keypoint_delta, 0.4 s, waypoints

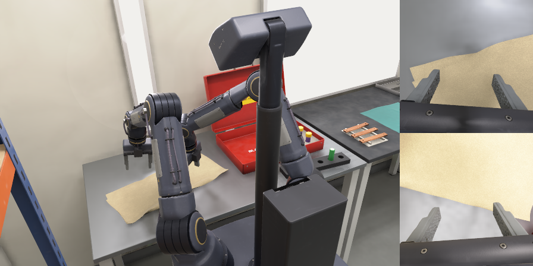R -91 733 974, 0 99 15, 52 -13 85, 80. L -307 731 1029, -15 99 5, 97 13 20, 80. Base. Camera 826, -4 50 86, 100 8 0

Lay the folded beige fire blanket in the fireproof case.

R457499497481493493525511458 L529500549514493515531511462 B500500500
